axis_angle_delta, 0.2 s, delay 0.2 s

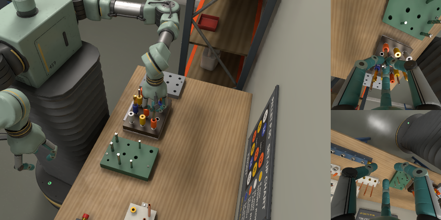R 280 -353 280, 0 0 -100, 0 100 0, 45, tips 0 -31 146, 26 15 146, -26 15 146. L 474 43 187, 0 0 -100, -50 -87 0, 6, tips 0 10 146, 11 -6 146, -10 -5 146. Base. Camera 759 -586 1041, -22 58 -78, 91 41 5

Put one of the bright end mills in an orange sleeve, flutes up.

right position: 0.0 0.0 0.0; rotation: -0.42 -0.91 0.08 0.1; gripper: 4.5; thumb: 0.0 0.0 0.0; index: 0.0 0.0 0.0; middle: 0.0 0.0 0.0
left position: 0.1 0.0 -0.6; gripper: 0.0; thumb: 0.0 -0.8 -0.4; index: -1.4 0.6 -0.8; middle: 1.3 0.6 -0.8
base: 0.0 0.0 0.0
